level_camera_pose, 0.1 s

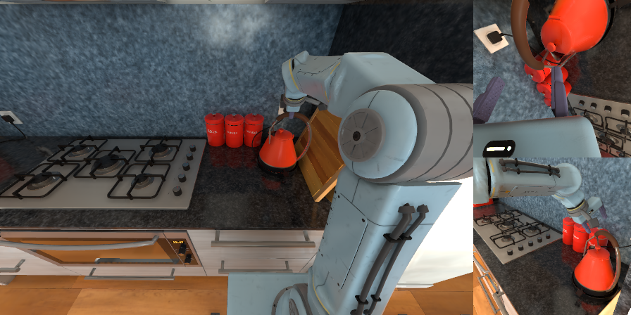R 208 267 565, 21 85 49, -18 52 -84, 72. Camera 1487, 0 65 76, 100 0 0
R552567391521585549482552416072

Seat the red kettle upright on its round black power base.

R552563383521585548483552416072
